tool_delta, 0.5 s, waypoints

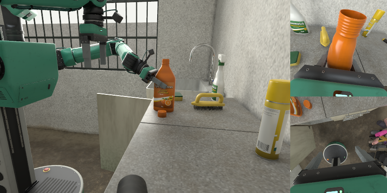R -173 44 622, 0 100 0, -18 0 -98, 110. L 100 155 801, 82 49 -31, -35 0 -94, 61. Camera 1155, 0 26 97, 100 -1 0

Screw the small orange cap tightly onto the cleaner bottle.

R500500500500500500500 L500500500500500499490
